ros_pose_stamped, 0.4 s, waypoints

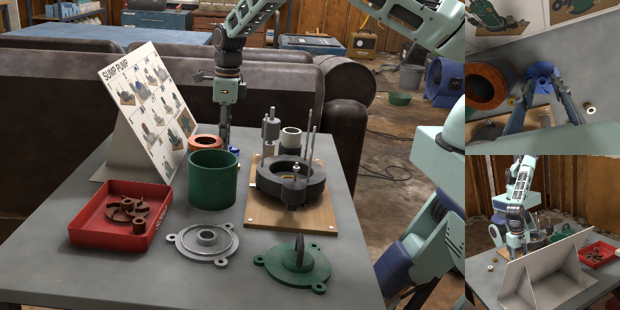R 470 -405 30, 0 0 -100, -18 -98 0, 40. Base. Camera 572 711 481, -10 -91 -40, -99 9 5
pose: {position: {x: 0.4702, y: -0.4048, z: 0.0299}, orientation: {x: 0.996, y: -0.092, z: 0.001, w: 0.002}}
gripper: {position: 0.0403}
base: {forward: 0.0000, left: 0.0000, turn_left: 0.000}

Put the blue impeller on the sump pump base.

pose: {position: {x: 0.4701, y: -0.4049, z: 0.0294}, orientation: {x: 0.996, y: -0.092, z: 0.002, w: 0.003}}
gripper: {position: 0.0164}
base: {forward: -0.0001, left: 0.0000, turn_left: 0.000}
